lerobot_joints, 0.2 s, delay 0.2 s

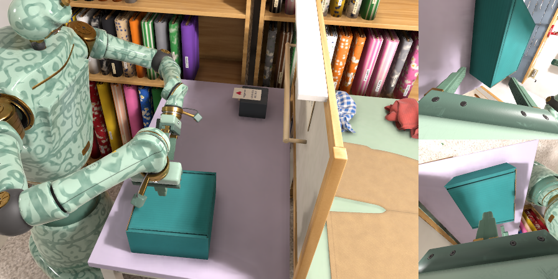R joints 102 57 -75 93 -114 117 86, 524 -283 228, -2 29 -96, -100 -6 0, 0. L joints 72 29 -70 108 99 -63 85, 468 -48 121, 3 -76 -65, 0 -65 76, 96. Torso joints 248. Base. Camera 742 -868 944, -12 74 -66, 99 17 0
{"right_j1.pos": 101.7, "right_j2.pos": 56.8, "right_j3.pos": -75.0, "right_j4.pos": 93.4, "right_j5.pos": -114.0, "right_j6.pos": 117.2, "right_j7.pos": 86.4, "right_grip.pos": 0, "left_j1.pos": 71.5, "left_j2.pos": 29.4, "left_j3.pos": -69.6, "left_j4.pos": 107.8, "left_j5.pos": 98.9, "left_j6.pos": -63.4, "left_j7.pos": 85.4, "left_grip.pos": 87, "t1.pos": 247.7, "forward.pos": 0.0, "left.pos": 0.0, "turn_left.pos": 0.0}

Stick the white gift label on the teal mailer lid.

{"right_j1.pos": 101.7, "right_j2.pos": 56.8, "right_j3.pos": -75.0, "right_j4.pos": 93.4, "right_j5.pos": -114.0, "right_j6.pos": 117.2, "right_j7.pos": 86.4, "right_grip.pos": 0, "left_j1.pos": 68.2, "left_j2.pos": 37.1, "left_j3.pos": -64.8, "left_j4.pos": 112.4, "left_j5.pos": 100.6, "left_j6.pos": -58.2, "left_j7.pos": 83.1, "left_grip.pos": 82, "t1.pos": 247.7, "forward.pos": 0.0, "left.pos": 0.0, "turn_left.pos": 0.0}
